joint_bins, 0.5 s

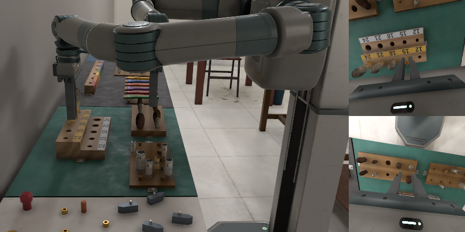R joints 89 28 -97 129 -96 85 -80, 439 -78 116, 1 0 -100, -1 100 0, 35. L joints 84 17 -87 77 -96 90 -120, 689 59 112, -1 -1 -100, -1 100 -1, 14. Torso joints 675. Base. Camera 489 1169 522, -10 -93 -34, -100 8 5

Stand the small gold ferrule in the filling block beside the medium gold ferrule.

123 125 125 129 121 127 133 71 126 127 127 125 126 126 126 0 128 128 128 128
